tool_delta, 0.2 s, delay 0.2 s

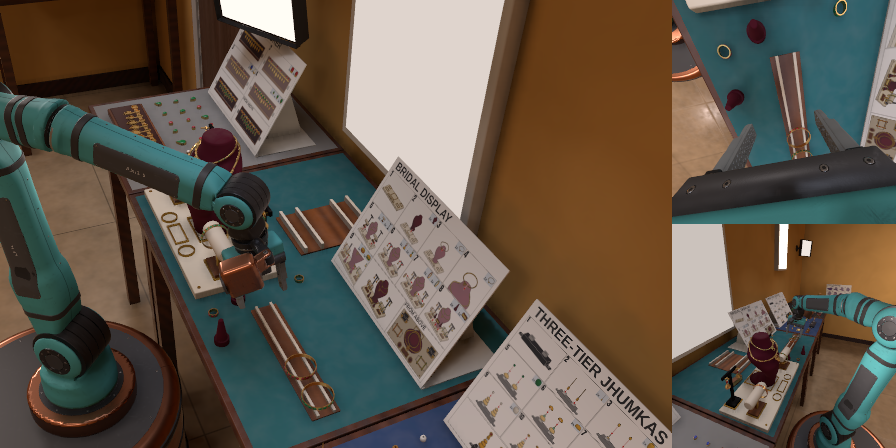R -88 997 1079, 16 99 0, 86 -14 48, 82. Camera 1125, 4 60 80, 100 -6 0

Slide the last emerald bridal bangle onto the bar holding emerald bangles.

R378512541509446499500
